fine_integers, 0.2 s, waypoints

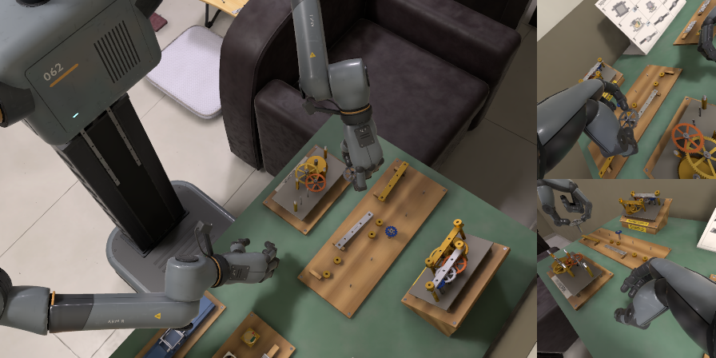R 440 20 63, -39 55 -74, 89 41 -16, 30, tips 17 23 123, 26 70 125, 6 70 125, -15 71 121. L 514 265 127, -2 -6 -100, -90 45 -1, 17, tips 17 -23 107, 26 -69 109, 6 -44 65, -13 -42 58. Base. Camera 793 -230 1158, -35 32 -88, 75 66 -7
43980,1982,6303,-13692,-20016,-3272,3002,1707,2348,12346,2560,6984,12468,560,7014,12453,-1469,7055,12118,51446,26533,12689,16283,-26310,578,1705,1726,-2313,10736,2601,-6936,10904,560,-4400,6497,-1340,-4151,5816,0,0,0

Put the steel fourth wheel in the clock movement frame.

44007,1984,6328,-13683,-20031,-3288,3021,1713,2319,12350,2552,6935,12494,560,6957,12458,-1496,7012,12121,47947,23176,12574,16230,-26281,593,246,1805,-2664,10597,2600,-6506,10754,560,-4401,6488,-1326,-4138,5792,-2,2,-2
